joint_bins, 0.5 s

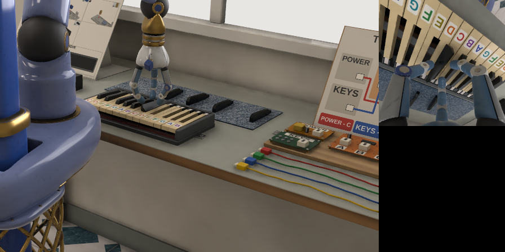R joints -17 28 -45 129 33 36 -128, 382 -133 67, -1 0 -100, 25 97 0, 38, tips 0 -27 147, 23 14 147, -23 14 146. Torso joints 515. Base. Camera -1140 -750 611, 89 29 -35, 33 -94 5

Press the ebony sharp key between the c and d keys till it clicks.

133 132 134 129 134 123 124 68 128 128 128 128 128 128 128 128 128 128 128 128 128
